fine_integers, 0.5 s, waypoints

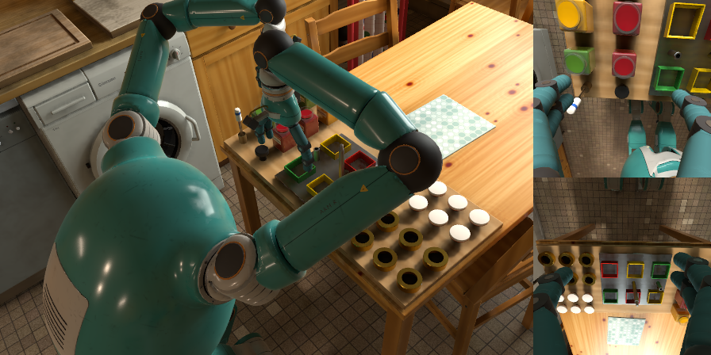R 320 -57 1046, 0 0 -100, -7 100 0, 112, tips 0 -66 146, 12 64 147, -12 64 147. L 501 212 953, -1 1 -100, 0 -100 -1, 113, tips 0 66 146, 12 -64 147, -12 -64 147. Base. Camera -91 -668 1747, 35 60 -73, 79 -60 -11
32020,-5671,104627,-1071,31390,4,11249,0,-6558,14600,1152,6401,14717,-1151,6401,14717,50058,21158,95328,-31309,-50,168,11274,0,6582,14587,1152,-6402,14699,-1151,-6402,14699,0,0,0

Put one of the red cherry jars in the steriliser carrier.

39867,-13103,98327,-5352,30940,-30,8048,0,-5207,14576,1152,4335,14678,-1152,4335,14678,50070,21168,93393,-31297,-55,176,8169,0,5276,14602,1152,-4418,14696,-1152,-4418,14696,-16,4,-1
